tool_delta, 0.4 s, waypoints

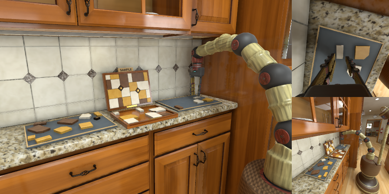R 349 294 1334, -1 100 0, 72 0 -70, 36. Base. Camera 351, 0 23 97, 100 2 0

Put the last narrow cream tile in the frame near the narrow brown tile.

R522499507500501507500 B500500500
